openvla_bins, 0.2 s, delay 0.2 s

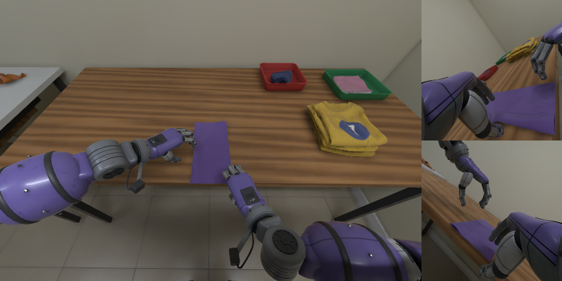R 56 138 496, -16 16 97, -26 -96 11, 50, tips 15 15 124, 20 79 126, 4 80 126, -13 80 121. L -81 35 526, 32 32 89, -67 74 -2, 50, tips 15 -15 124, 21 -79 126, 4 -79 125, -13 -79 121. Base. Head 0 52. Camera 505, 0 -62 -78

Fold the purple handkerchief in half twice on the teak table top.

130 131 133 145 117 127 132 128 128 128 128 128 128 128 128 128 128 128 128 131 150 118 145 132 110 133 128 128 128 128 128 128 128 128 128 128 128 128 128 128 128 128 128
